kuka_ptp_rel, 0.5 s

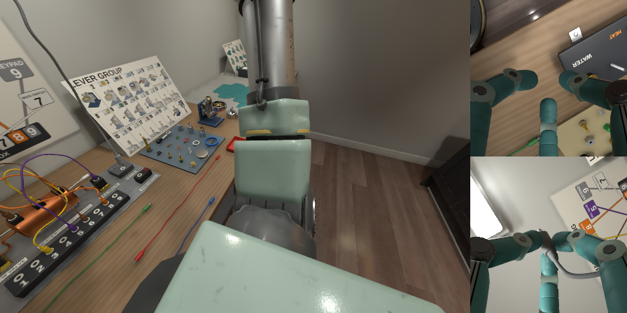R joints -16 146 72 87 -139 119 77, 470 -301 700, 83 -42 -36, 18 82 -54, 10, tips 0 -15 144, 10 6 145, -10 7 145. L joints 103 57 -95 140 -133 133 122, 330 308 149, 0 29 -96, 0 96 29, 25, tips 0 20 147, 17 -10 147, -18 -10 147. Torso joints 307. Base. Head -70 42. Camera 54 -78 548, 25 -69 -68, -94 -35 0

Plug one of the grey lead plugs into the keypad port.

R: GRIP(0.2)
L: GRIP(24.2)
SET_base({forward 8.6, left 7.4, turn_left -5.58})
